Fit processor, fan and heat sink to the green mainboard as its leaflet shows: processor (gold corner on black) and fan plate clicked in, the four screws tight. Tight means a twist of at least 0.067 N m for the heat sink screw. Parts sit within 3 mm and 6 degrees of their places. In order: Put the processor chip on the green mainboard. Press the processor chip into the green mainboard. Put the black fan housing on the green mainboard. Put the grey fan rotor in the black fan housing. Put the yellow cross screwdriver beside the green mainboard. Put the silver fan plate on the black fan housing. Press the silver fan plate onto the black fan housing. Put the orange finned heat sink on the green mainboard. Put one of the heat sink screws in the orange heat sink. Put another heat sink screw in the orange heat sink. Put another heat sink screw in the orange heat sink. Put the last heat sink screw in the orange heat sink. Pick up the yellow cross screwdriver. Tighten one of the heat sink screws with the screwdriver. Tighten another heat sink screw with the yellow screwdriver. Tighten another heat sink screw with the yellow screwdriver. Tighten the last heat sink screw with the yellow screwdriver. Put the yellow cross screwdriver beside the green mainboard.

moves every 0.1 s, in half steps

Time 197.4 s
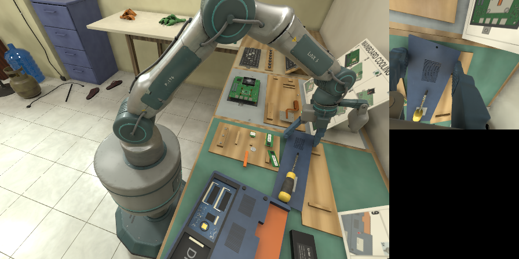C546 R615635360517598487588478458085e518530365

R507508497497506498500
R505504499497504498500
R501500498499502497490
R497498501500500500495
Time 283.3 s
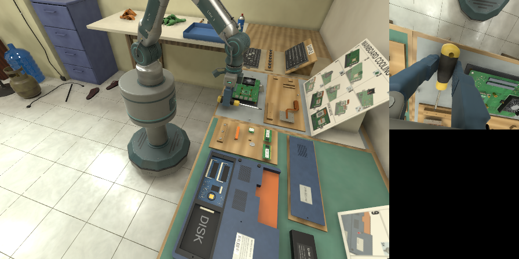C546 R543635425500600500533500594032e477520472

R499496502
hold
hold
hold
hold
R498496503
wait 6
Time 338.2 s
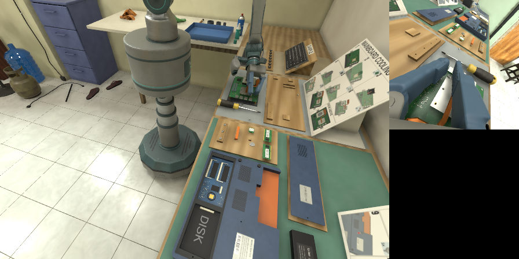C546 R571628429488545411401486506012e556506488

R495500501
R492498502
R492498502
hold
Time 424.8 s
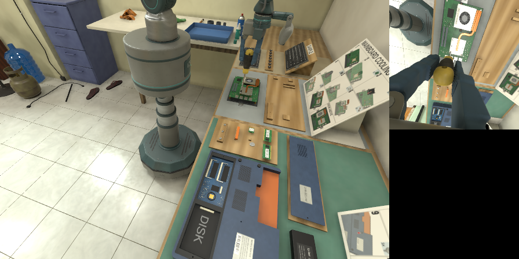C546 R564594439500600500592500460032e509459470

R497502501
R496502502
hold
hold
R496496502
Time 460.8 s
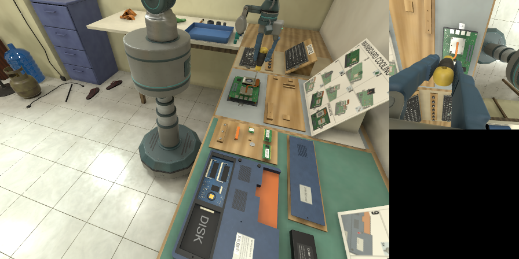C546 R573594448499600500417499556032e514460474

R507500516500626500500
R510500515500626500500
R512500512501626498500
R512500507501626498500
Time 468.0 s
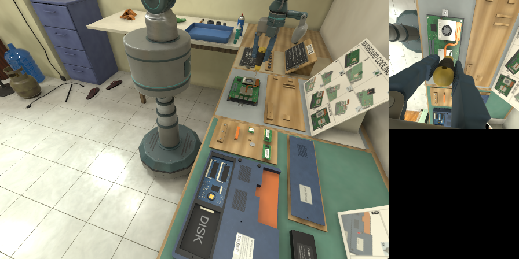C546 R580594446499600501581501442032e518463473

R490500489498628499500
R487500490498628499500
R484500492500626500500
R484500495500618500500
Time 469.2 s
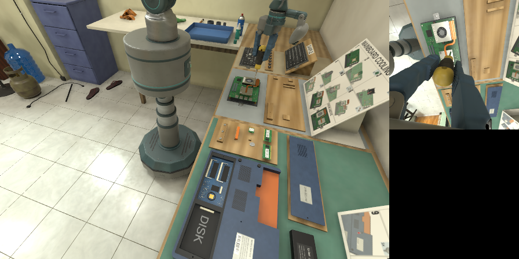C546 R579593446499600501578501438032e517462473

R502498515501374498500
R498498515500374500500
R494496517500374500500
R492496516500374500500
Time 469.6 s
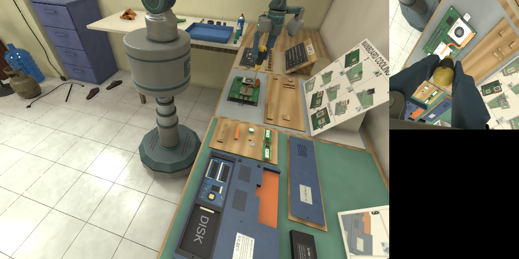C546 R579593449499600500598501521032e517462474

R489496514501374498500
R487496511502374501500
R483496509502374501500
R484498507500374500500
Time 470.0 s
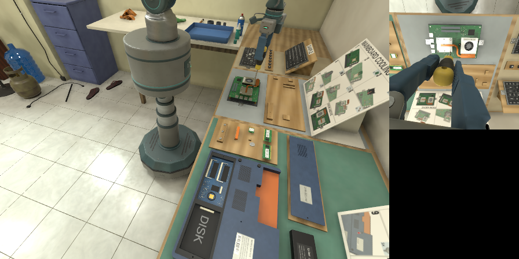C546 R577593451499600501547500588032e515461475

R485498502500374500500
R485496498500374500500
R484496495500374500500
R484498492500374500500
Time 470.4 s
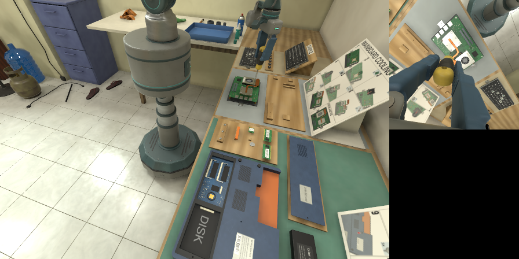C546 R574593450500600501462499593032e514460475

R487498490500374500500
R490498489500374500500
R494496487500374500500
R496496488498382499500
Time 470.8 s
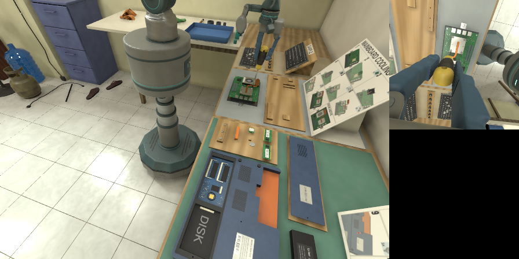C546 R573593448499600501405499530032e513460474

R498496492498422499500
hold
R499498502500494500500
R499498502
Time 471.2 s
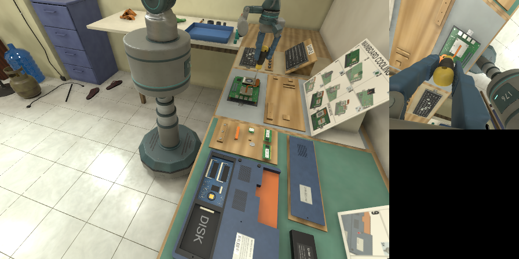C546 R573593447499600501400499507032e513460474

hold
hold
hold
R497500501
R497502501
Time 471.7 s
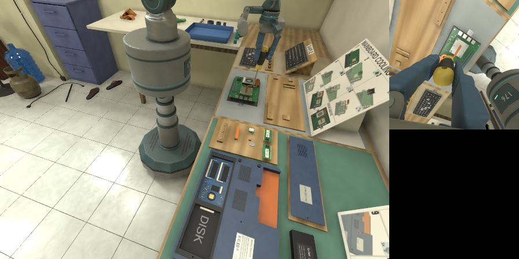C546 R573593447499600501400499507032e513460473

R497506501500498500500
R498506503500506500500
R499504509500548500500
R499500513500592500500
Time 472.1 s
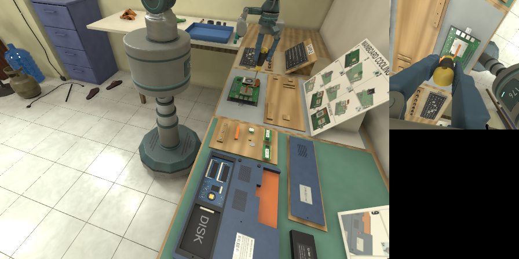C546 R573594448499600500404499526032e514460473

R501500517500618500500
R504500516501624498500
R508500514501626498500
R509500512501626498500
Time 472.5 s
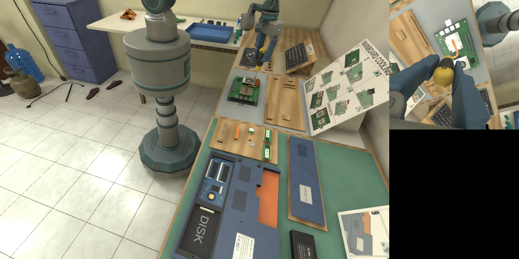C546 R574594450499600500457500590032e514460475

R511500509501626498500
R512500507501624498500
R512500503501624498500
R512500500501626498500
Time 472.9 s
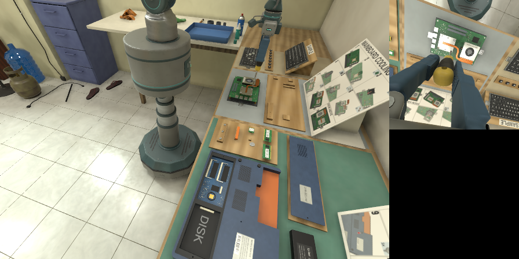C546 R577594451499600500540501592032e516461475

R512500496501626498500
R511500493501626498500
R508500491501626498500
R506500490499622497500
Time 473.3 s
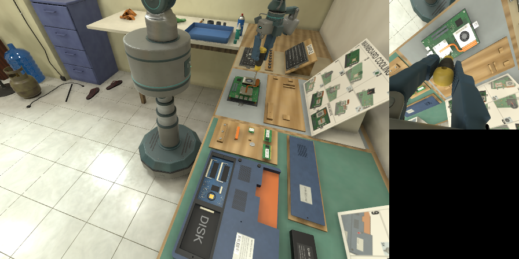C546 R579594449499600501596501530032e517462474

R503500490499608497500
R502500492500588500500
R499500495500566500500
R498500496499550497500
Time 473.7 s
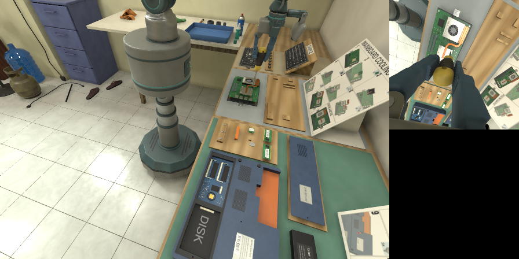C546 R580594448499600501597501476032e518463473

R497500498499538497500
R498500499500528500500
R500500500500516500500
hold
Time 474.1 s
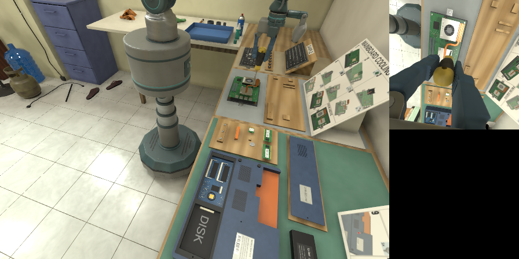C546 R580594447499600501592501461032e518463473

hold
R497490501
R496480502501496498500
R496478507501458498500
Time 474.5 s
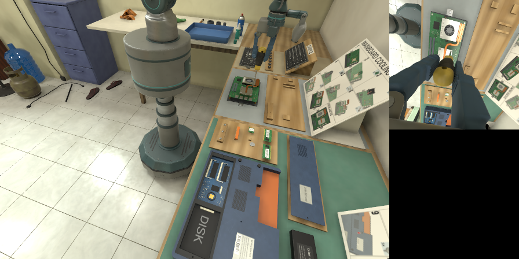C546 R580593447500600501593501464032e517462473

R494478513500416500500
R489494519500390500500
R484496518500386500500
R478494517500386500500
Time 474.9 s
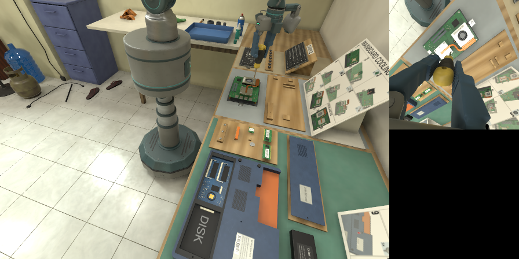C546 R578592450500600500593500536032e515461475

R472492516500386500500
R470494515502384501500
R467494513502384501500
R467496508500384500500
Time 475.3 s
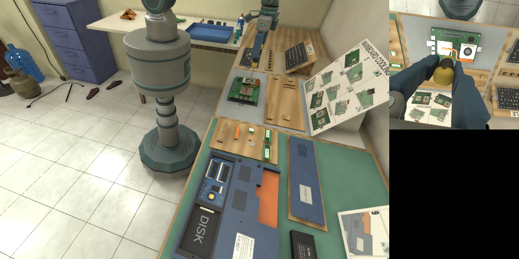C546 R572591453499600501539500592032e511458477

R465498507500386500500
R466498505500386500500
R467500501500384500500
R469502497500384500500
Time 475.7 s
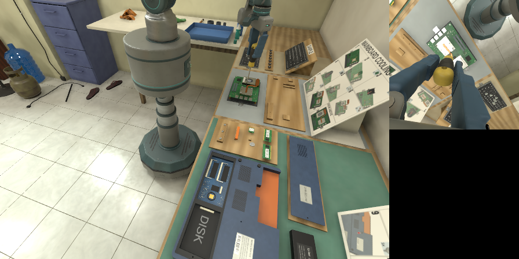C546 R565591453500600501460499592032e508456477

R474502496499384502500
R478500494499384502500
R484500492500384500500
R487500490500386500500
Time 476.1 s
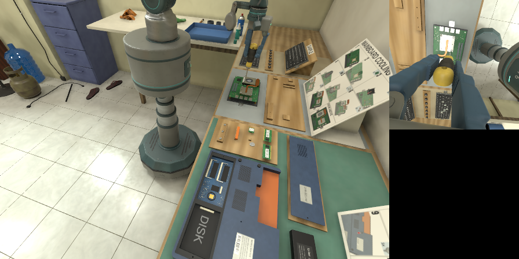C546 R562592452499600501406499535032e506455477

R495500490500386500500
R500498488500384500500
R505498489500384500500
R506496490498384499500
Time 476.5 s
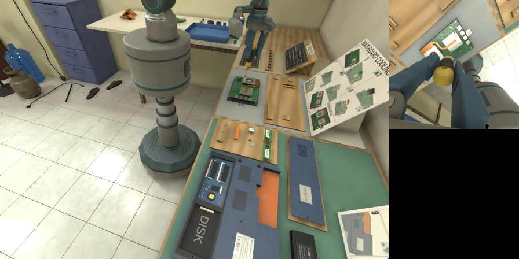C546 R562592449499600501409499457032e506456475

R509496494499392497500
R505496496499428497500
R500498500
R497498501500496500500
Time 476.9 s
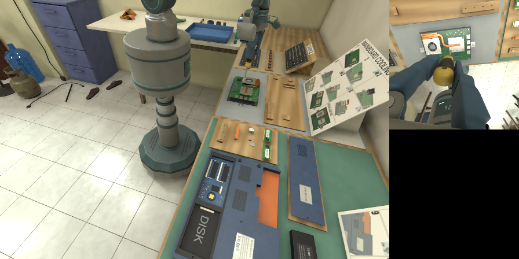C546 R563592448500600500435500424032e507456475

R498496503500500500500
R499496502
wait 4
R496502502
R496506502
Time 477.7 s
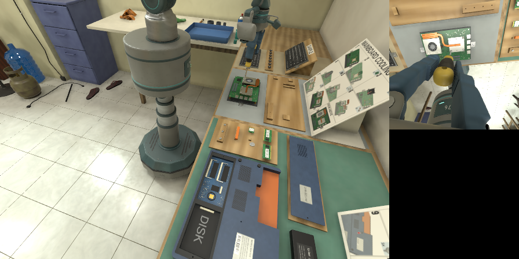C546 R563592448500600500435500424032e507456475

R496508502
R497506501
R496504502
hold
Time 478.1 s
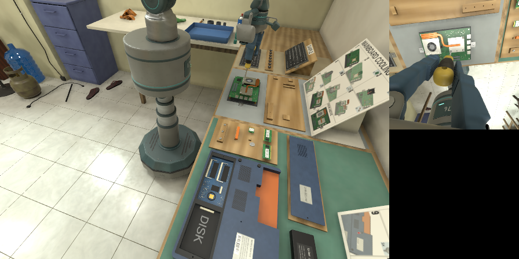C546 R563594448500600500435500424032e508456475

hold
R494502506502542501500
R489502510502586501500
R487502513500612500500
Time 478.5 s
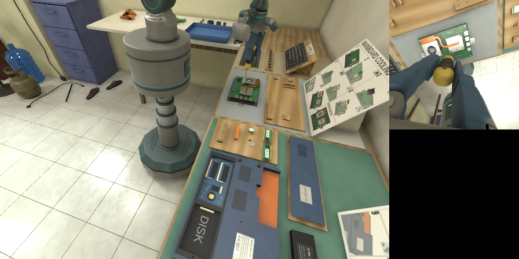C546 R562594449500600500417500445032e507456475

R489502514500608500500
R494502510502572501500
hold
hold
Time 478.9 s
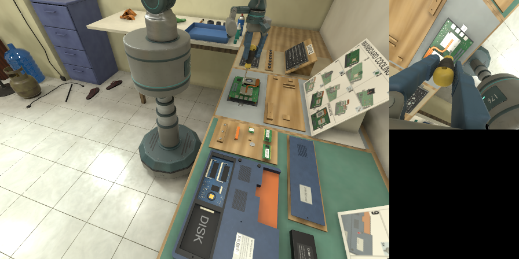C546 R561594450500600500400500492032e507456476

R496502502
hold
R496502507500524500500
R495502511502568501500
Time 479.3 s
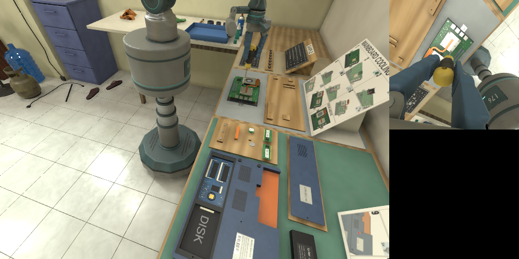C546 R561594451500600500400500497032e506455476

R498502515502604501500
R500502516502616501500
R502502515502618501500
R505500515501618498500
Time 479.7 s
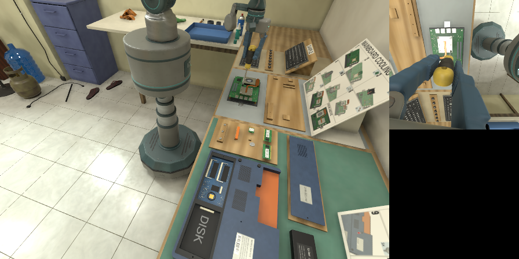C546 R561594453499600500425500566032e507455477

R506500513501618498500
R510500511503618499500
R512500507503618499500
R513500506503618499500
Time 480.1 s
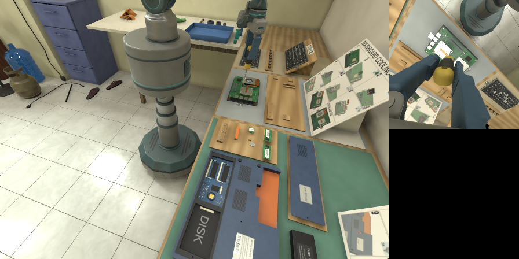C546 R564594455499600500497500600032e508456478

R512500503501618498500
R512500500501618498500
R511500497501616498500
R509500494501618498500
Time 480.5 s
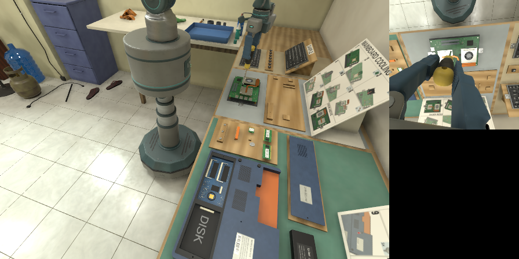C546 R566594455499600500571501571032e510457477

R507500492501618498500
R505500489501618498500
R503500488501618498500
R500500488500618500500
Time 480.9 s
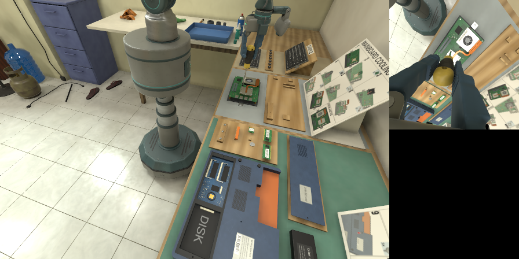C546 R568594452499600501600501497032e511458476

R497500489498618499500
R493500489498618499500
R490500489500618500500
R487500490500618500500
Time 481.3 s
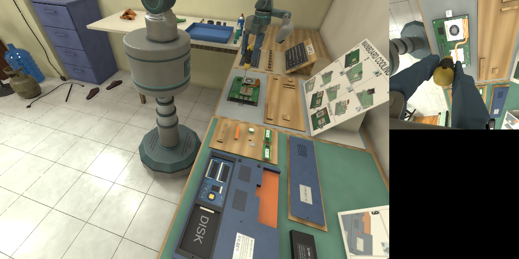C546 R567594450500600500566500425032e510458475

R488500493500608500500
R488500497499594502500
R489500498501574503500
R491500499501556503500
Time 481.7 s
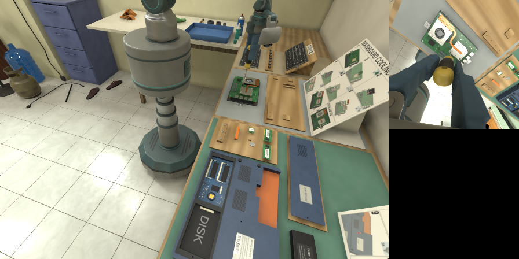C546 R566594448500600500506500400032e509457474

R490500501502540501500
R492500502500528500500
R493500503500518500500
hold
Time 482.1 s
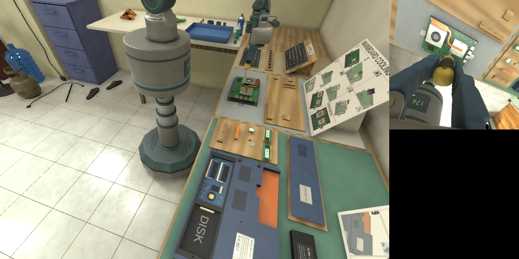C546 R565594448500600500483500401032e509457474

hold
hold
R496494502
R499490502502492501500
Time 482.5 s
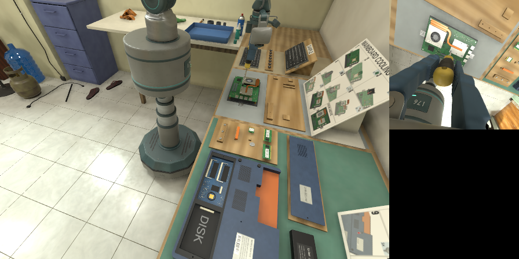C546 R565594448500600500483500402032e509457474

R504488505502450501500
R509492505500406500500
R512496507498380499500
R510496511500376500500
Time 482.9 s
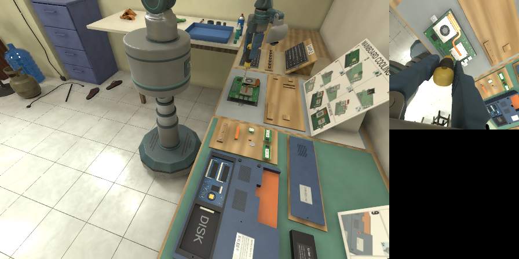C546 R567593449500600500544500410032e509457475

R508496514500374500500
R505496515501374498500
R502498515501374498500
R499498518501374498500
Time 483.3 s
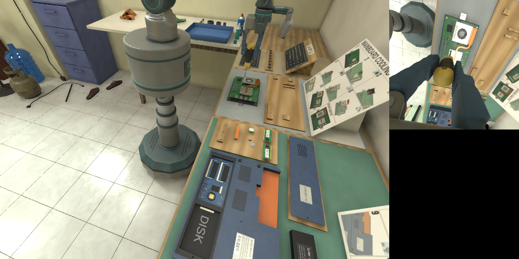C546 R568593452500600500597500477032e510457476

R494498517500374500500
R492496516500374500500
R490496513500374500500
R488496512500374500500
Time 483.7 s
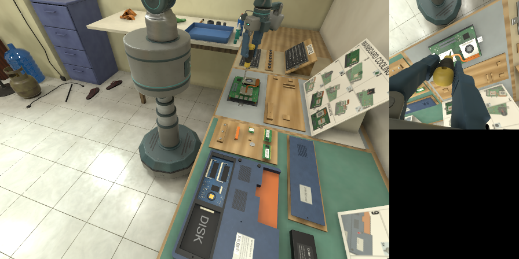C546 R567593454500600500580500560032e509456477

R485498510500374500500
R482498506500374500500
R483498501499374502500
R482496499499374502500
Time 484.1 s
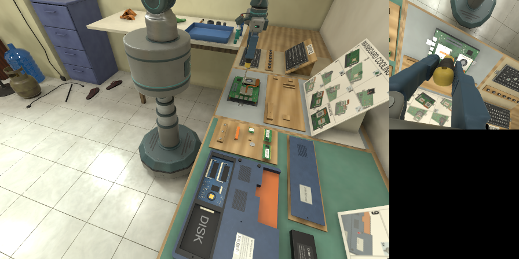C546 R564593455500600500505500600032e507455478

R483496497499374502500
R485498493500374500500
R487498490500374500500
R489498487499374502500
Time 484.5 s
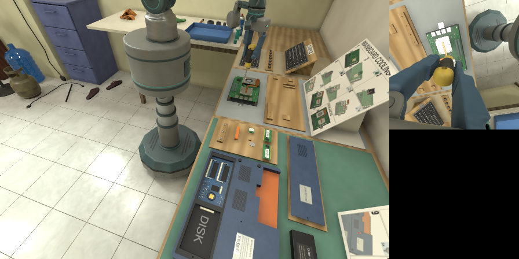C546 R561593454500600501427499568032e506455477

R492496486499374502500
R497498486500382500500
R498498492498422499500
R499498497498466499500
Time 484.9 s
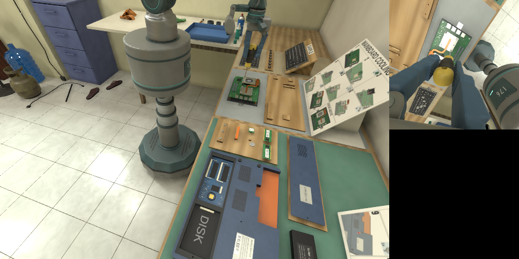C546 R561593451499600500400499508032e506455476

hold
hold
hold
R498500503
R498504503
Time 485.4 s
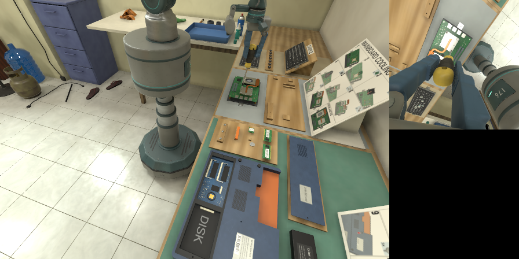C546 R561593451499600500400499507032e506455476

R498506503
R498506503500508500500
R499506506500548500500
R500506512500592500500
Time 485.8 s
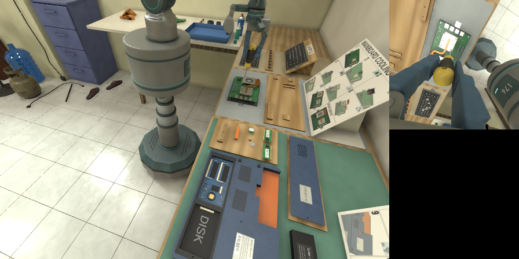C546 R561593452499600500404499527032e506455476

R502506515500620500500
R505506515500626500500
R509506512501628498500
R510506511501628498500
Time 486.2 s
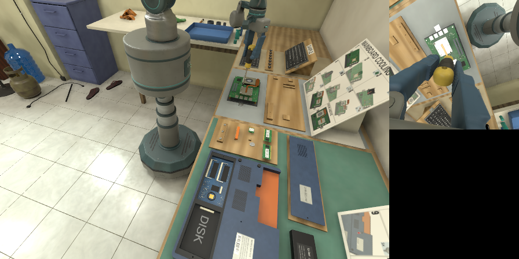C546 R563593455499600500458500591032e507455477

R512506507501628498500
R511506505501628498500
R512506500501628498500
R511506497501628498500
